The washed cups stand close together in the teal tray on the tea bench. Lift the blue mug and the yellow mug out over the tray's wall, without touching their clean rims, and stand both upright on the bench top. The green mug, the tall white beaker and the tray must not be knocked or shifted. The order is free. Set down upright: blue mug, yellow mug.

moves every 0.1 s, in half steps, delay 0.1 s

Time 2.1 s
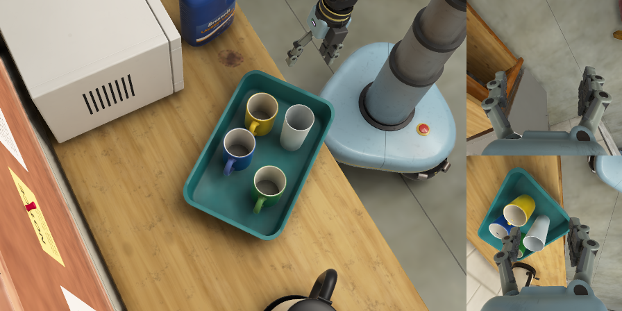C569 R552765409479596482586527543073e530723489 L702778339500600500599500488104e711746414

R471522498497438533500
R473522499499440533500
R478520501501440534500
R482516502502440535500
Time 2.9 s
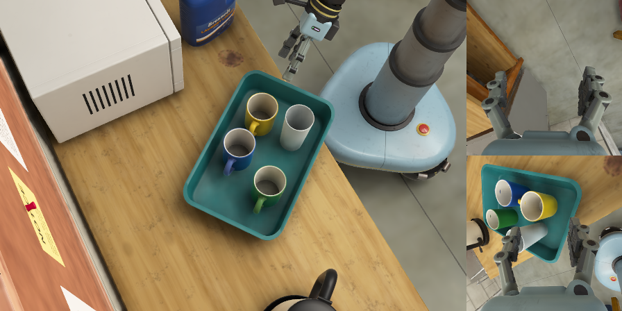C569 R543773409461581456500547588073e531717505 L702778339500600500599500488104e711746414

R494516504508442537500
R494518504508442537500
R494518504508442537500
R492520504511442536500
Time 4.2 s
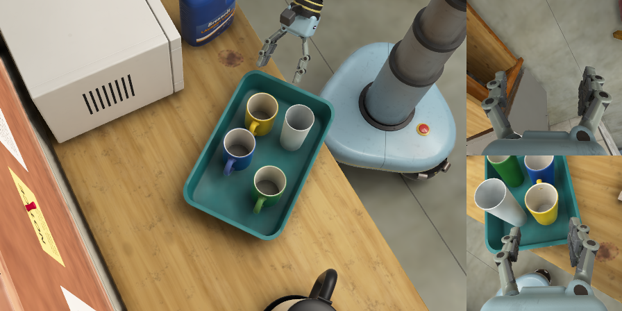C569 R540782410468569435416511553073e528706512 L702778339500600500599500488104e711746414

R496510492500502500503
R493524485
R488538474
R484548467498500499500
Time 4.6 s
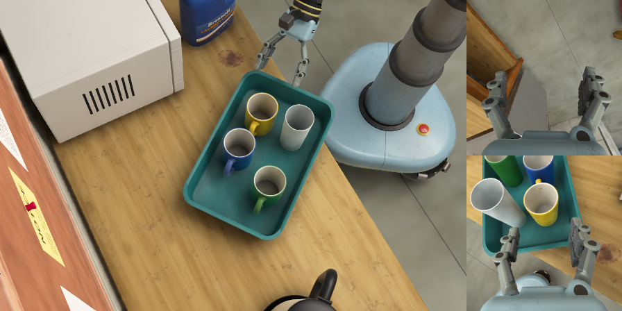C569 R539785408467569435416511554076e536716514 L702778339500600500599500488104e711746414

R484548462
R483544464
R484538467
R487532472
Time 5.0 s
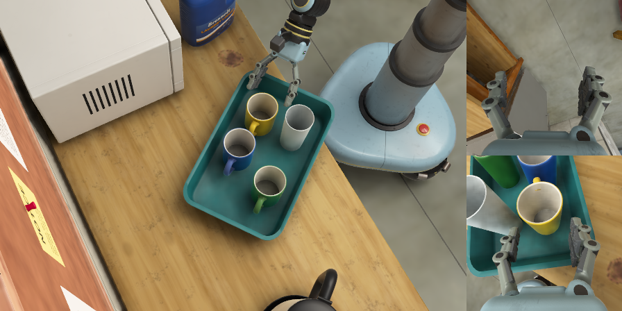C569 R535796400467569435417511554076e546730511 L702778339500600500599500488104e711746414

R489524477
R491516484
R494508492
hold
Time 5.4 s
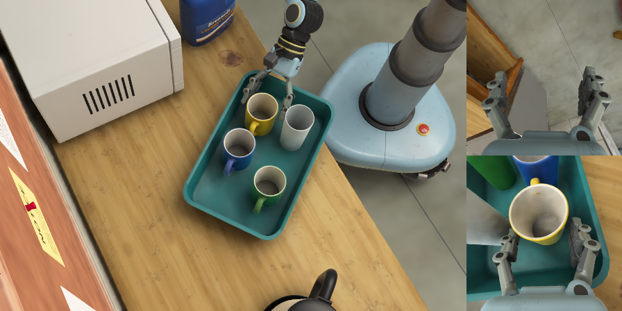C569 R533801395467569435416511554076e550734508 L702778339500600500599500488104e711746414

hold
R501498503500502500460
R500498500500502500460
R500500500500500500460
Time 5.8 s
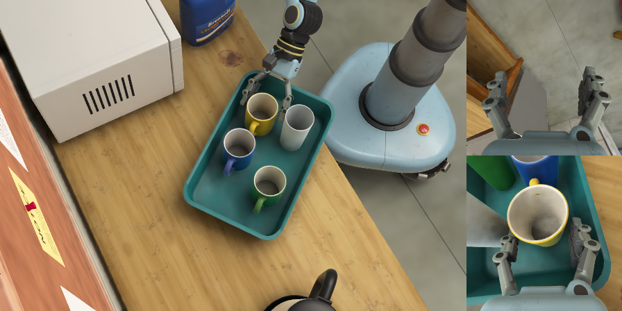C569 R533801395467569435417511554072e550735508 L702778339500600500599500488104e711746414

R500500500500500500460
R499500502500500500490
R499500502500500500490
R500498500500500500490
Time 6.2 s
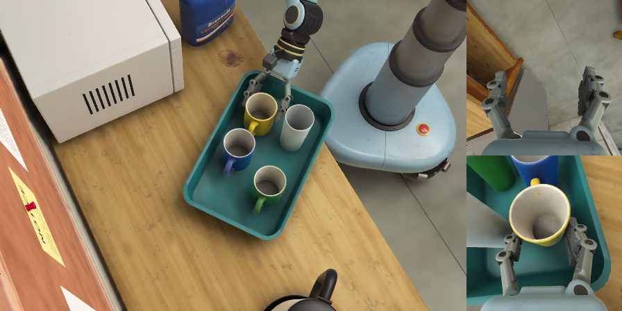C569 R533801395467569435417511554065e550734508 L702778339500600500599500488104e711746414

R500490500
R500476500
R500452500
R502434501
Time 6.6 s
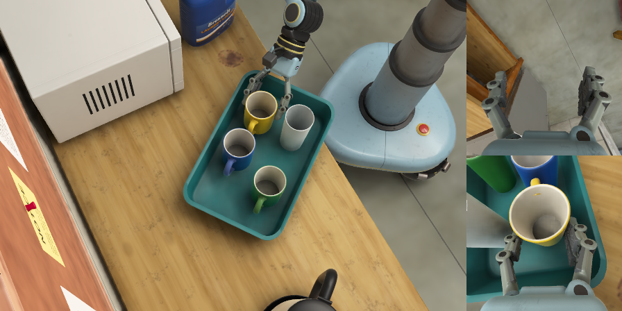C569 R533796395467569436417511555065e545731508 L702778339500600500599500488104e711746414

R502422501
R501420498
R501438498
R503462499
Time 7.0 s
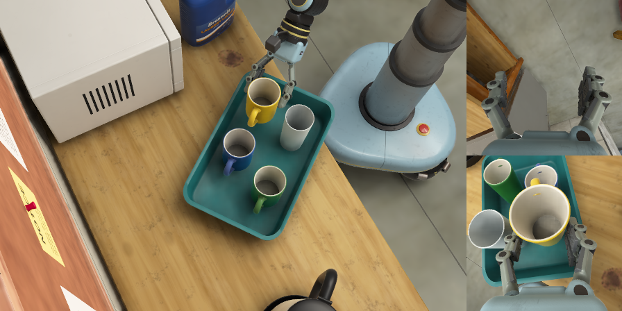C569 R533781396467569436417511555065e530715505 L702778339500600500599500488104e711746414

R502480501
hold
hold
hold
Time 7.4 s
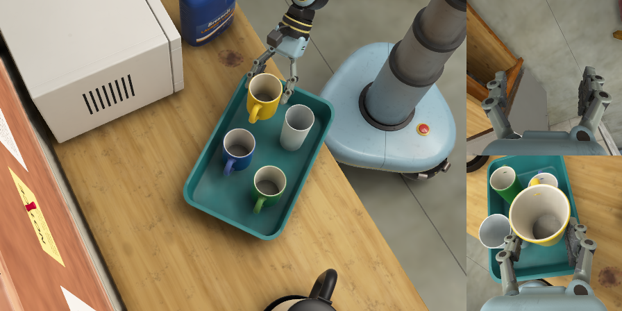C569 R533779396467569435417511554065e528712504 L702778339500600500599500488104e711746414

R490498499499504502500
R475496498499510502500
R455496495498520499500
R437498492498528499500
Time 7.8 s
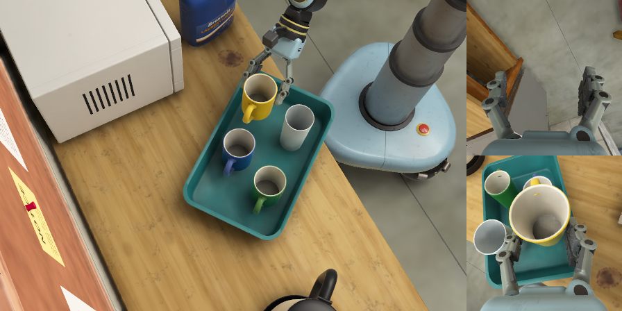C569 R527779395462569438422511561065e527712502 L702778339500600500599500488104e711746414

R419498490499536502500
R408496490499542502500
R404496489499542502500
R404498489499542502500
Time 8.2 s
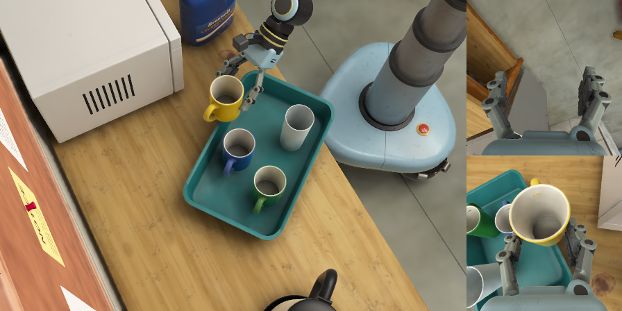C569 R508779393446569452442511581065e527717496 L702778339500600500599500488104e711746414

R406500490499542504500
R413506492499540504500
R436526496499530502500
R461548497499518502500
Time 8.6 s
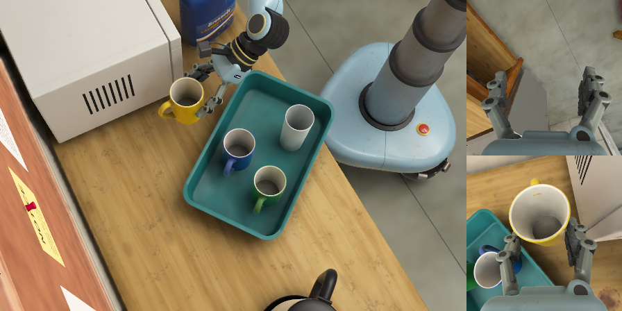C569 R490782391435569469467511594065e532726487 L702778339500600500599500488104e711746414

R484562498499508502500
R497564501499504502500
R504554501
R504542501
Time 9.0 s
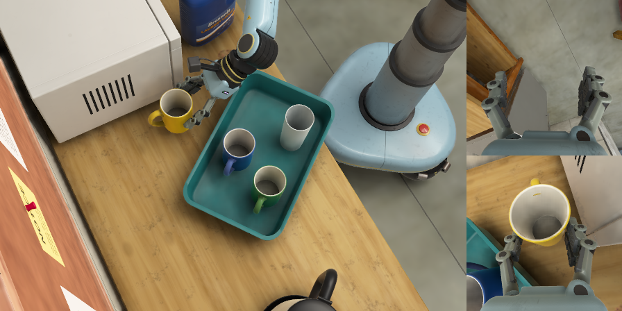C569 R487795391433569472471511595065e541737483 L702778339500600500599500488104e711746414

R504528501
R504520501
R502514501
R502510501
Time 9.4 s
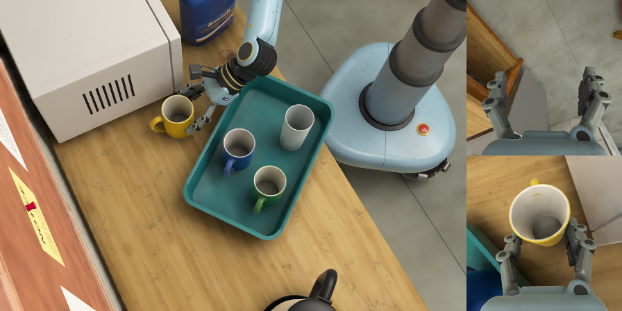C569 R487801391433568472471511595065e544739482 L702778339500600500599500488104e711746414

hold
hold
hold
R499506502503500499514
hold
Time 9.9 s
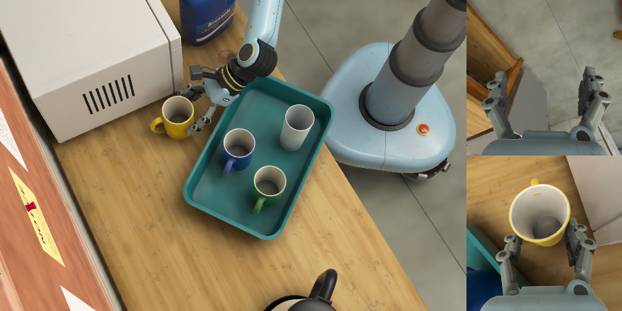C569 R488801390433568471471512595065e545740481 L702778339500600500599500488104e711746414

R499504502500500500500
hold
R503498503
R509490505
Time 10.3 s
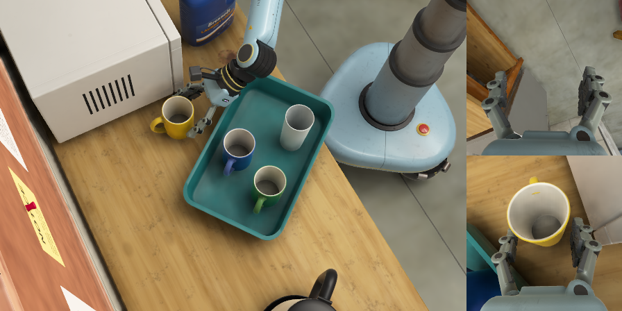C569 R488802391433568471471511595080e545740482 L702778339500600500599500488104e711746414

R516482508
R529468513
R541454517500498500497
R549448518503496499500
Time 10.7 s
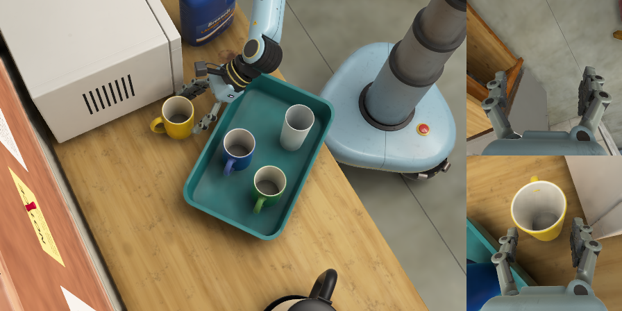C569 R492797393433568471471511595080e543737487 L702778339500600500599500488104e711746414

R555452511503488497500
R561462494507472492500
R565476479508456488500
R566484470508448488500
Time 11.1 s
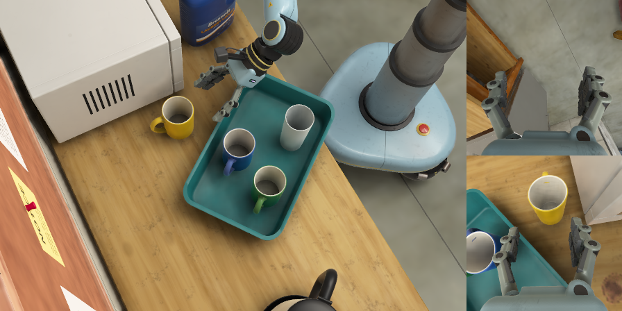C569 R505787393440572464457509590077e537731493 L702778339500600500599500488104e711746414

R566490469507446487500
R564494470504446489500
R557496472501452492500
R542498479500464494500
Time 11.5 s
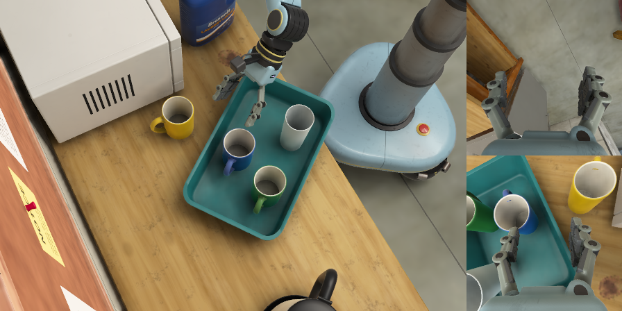C569 R518786387463577448427510568077e533725494 L702778339500600500599500488104e711746414

R528498487499478496500
R513500494501488498500
R505500498501496498500
hold
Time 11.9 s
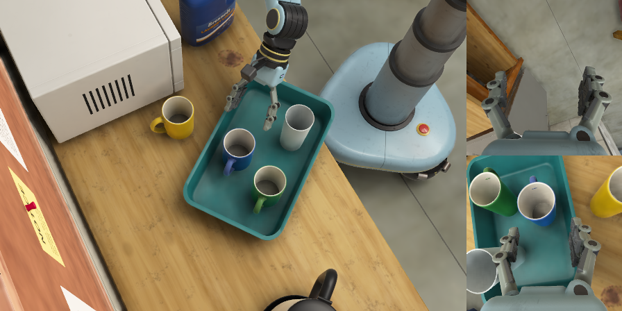C569 R523786384473578444418512556077e532725494 L702778339500600500599500488104e711746414

hold
R499512491500502500500
R498526482498504499500
R496538471497506501500
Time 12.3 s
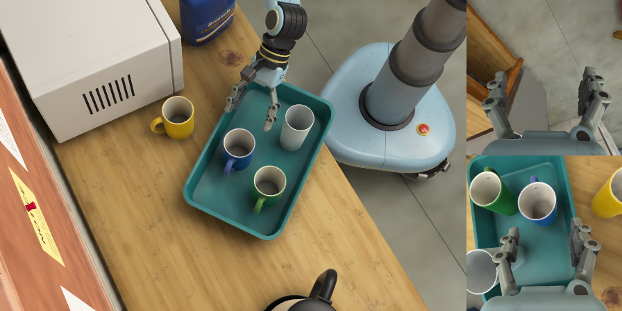C569 R523788383472578444419512557077e536729493 L702778339500600500599500488104e711746414

R493542466499506502500
R495542466
R494538470
R493530478
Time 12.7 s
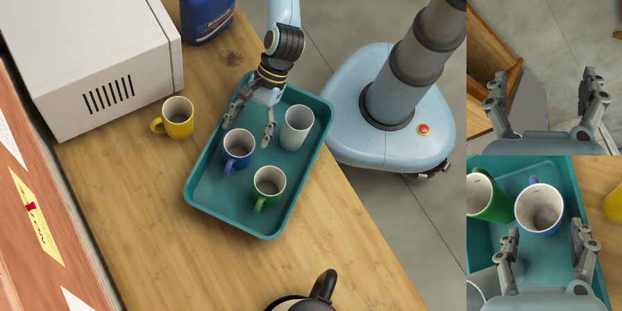C569 R522797375471578445421512560077e546740485 L702778339500600500599500488104e711746414

R493520485
R496510492
R499502497
hold
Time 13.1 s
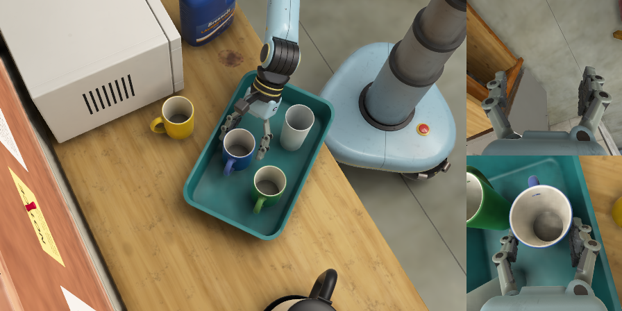C569 R521801372471578445421512559077e548742482 L702778339500600500599500488104e711746414

R499498502500500500460
R500500500500500500460
R500500500500500500460
R500498500500500500460
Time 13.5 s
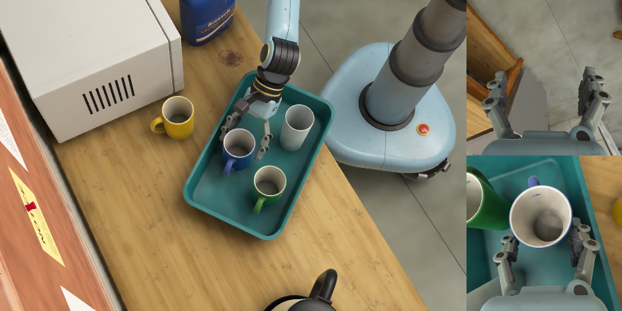C569 R521801372471578445421512559066e548742482 L702778339500600500599500488104e711746414

R499498502500500500490
R499498502500500500490
R502498501500500500490
R502492501
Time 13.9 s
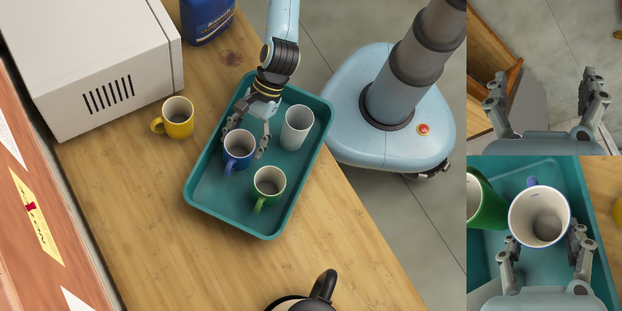C569 R521801373471578445421512559066e548742482 L702778339500600500599500488104e711746414

R502482501
R500468500
R500456500
R502442501
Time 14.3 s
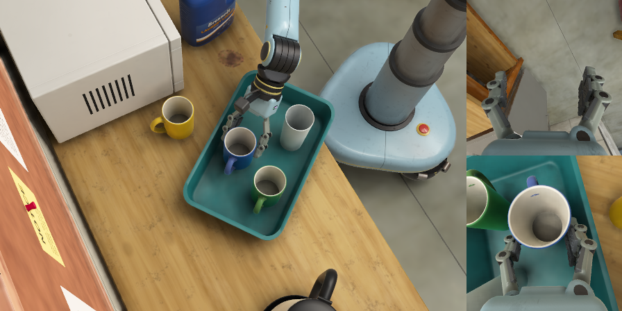C569 R521796373471578445421512560066e545740483 L702778339500600500599500488104e711746414

R500432500
R500434500
R500442500
R502458501
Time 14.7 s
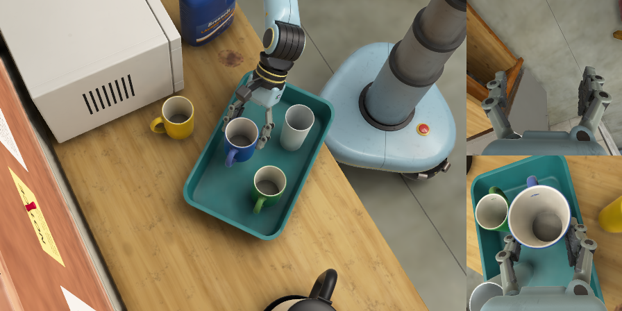C569 R521783373471578445421512560066e537733484 L702778339500600500599500488104e711746414

R500474500
R500488500
hold
hold
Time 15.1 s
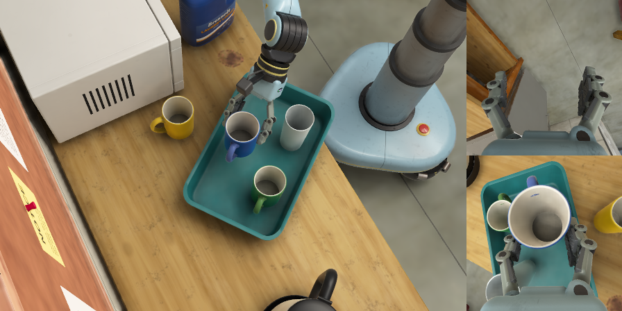C569 R521778373471578445421512560066e535730484 L702778339500600500599500488104e711746414

R491498497497502501500
R479496493497506501500
R459496485500512500500
R440498478500518500500
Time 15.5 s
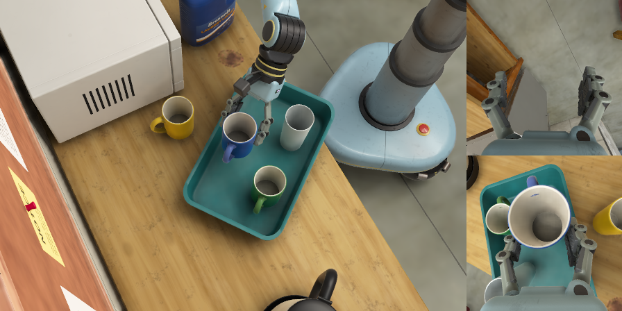C569 R518778371469578445423513562066e534731482 L702778339500600500599500488104e711746414

R425498471497524501500
R415498470499526502500
R411496468499526502500
R411496468499528502500
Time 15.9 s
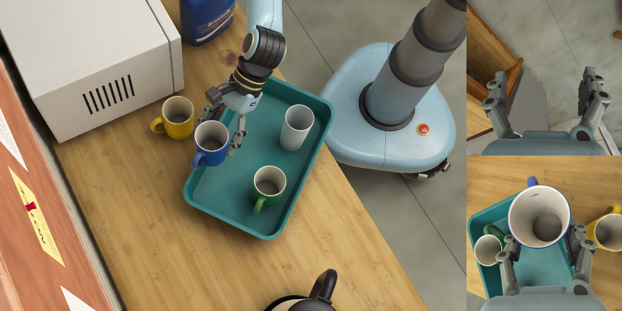C569 R501779365460578452434513574066e536733470 L702778339500600500599500488104e711746414

R411496470499528502500
R411494470499528502500
R413498469499526504500
R421508472499524504500
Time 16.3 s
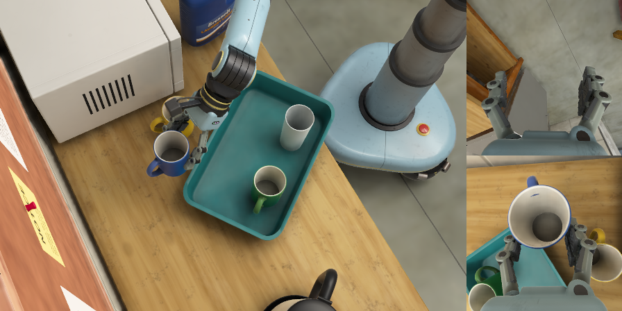C569 R481778359452578461451513586066e538732454 L702778339500600500599500488104e711746414

R444530480499518502500
R468550489499512502500
R487562495
R498562499
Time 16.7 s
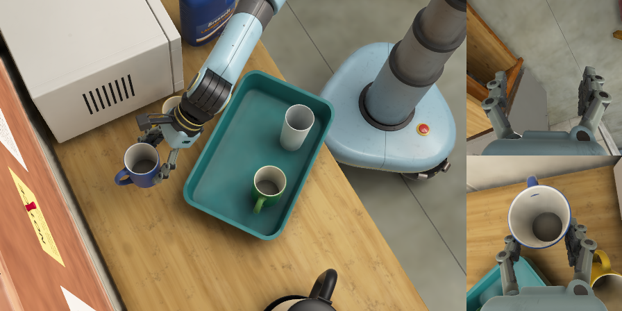C569 R470787355447578466461513591066e542731441 L702778339500600500599500488104e711746414

R502552501
R502540501
R502528501
R502520501
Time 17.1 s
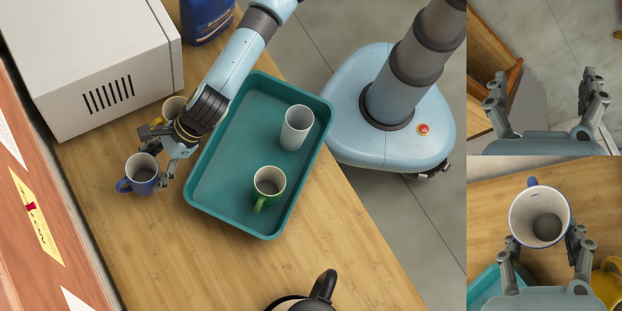C569 R470798354447578466461513591066e545730436 L702778339500600500599500488104e711746414

R502512501
R502510501
hold
R502500501
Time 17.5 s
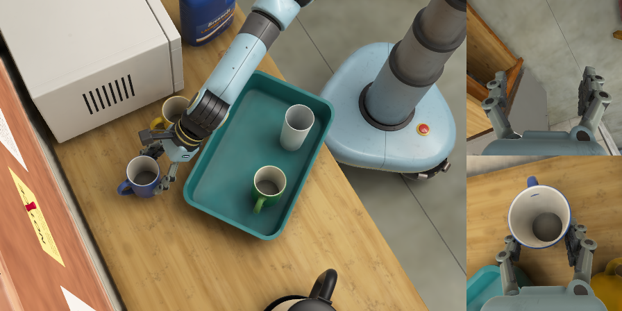C569 R470801354446578466461513591066e546730434 L702778339500600500599500488104e711746414

hold
hold
R499500502500500500514
hold
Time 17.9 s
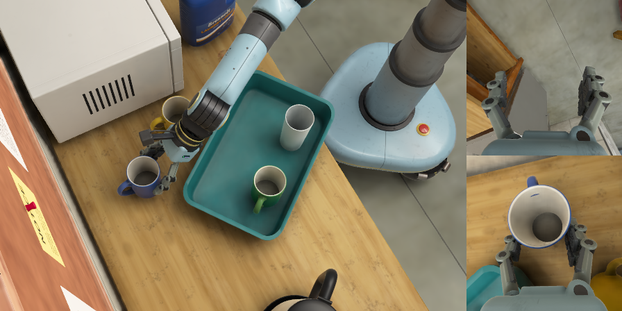C569 R471801355446577466461513591066e546730434 L702778339500600500599500488104e711746414

hold
hold
R504494501
R509486505
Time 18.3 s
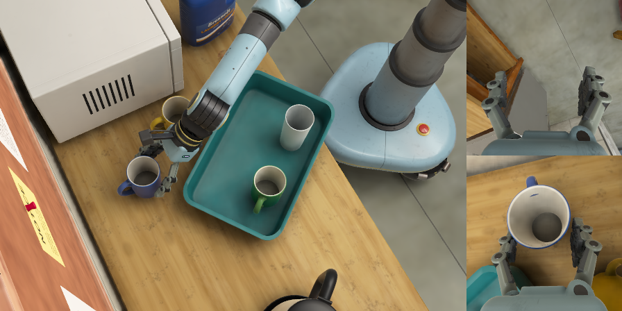C569 R470801355446577466461513591080e546730435 L702778339500600500599500488104e711746414

R517472512
R527456520
R534442523498500499524
R536436524
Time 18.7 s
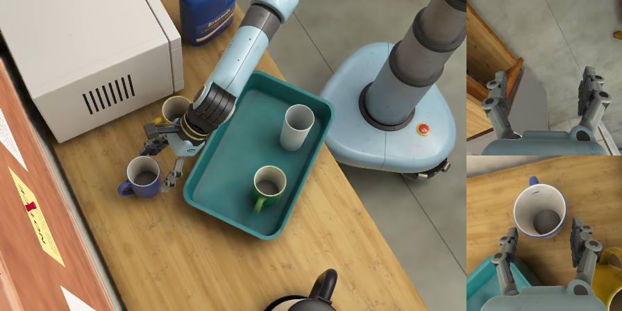C569 R475794358446577466461513591080e543735447 L702778339500600500599500488104e711746414

R529432519
R521428514
R512436508
R507454505
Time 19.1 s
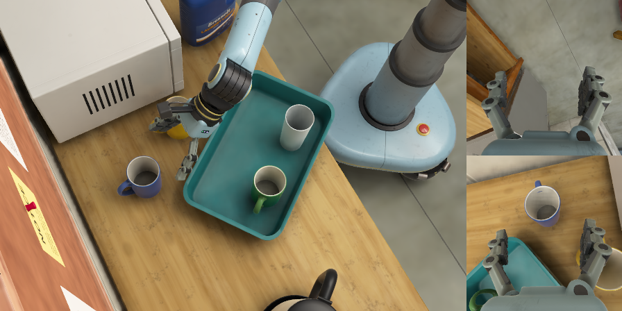C569 R481779361446577466461513591104e538733456 L702778339500600500599500488104e711746414

R503476503
R500490500
hold
R500498500
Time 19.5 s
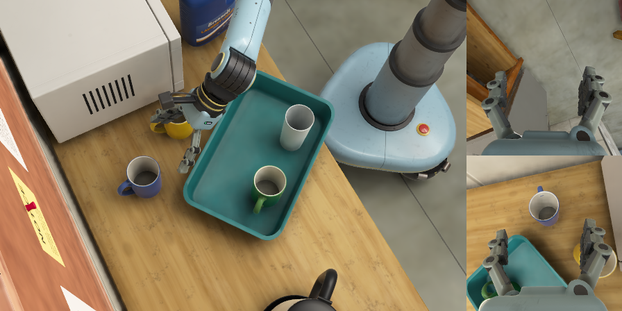C569 R481775362446577466461513591104e537732457 L702778339500600500599500488104e711746414

hold
hold
hold
hold
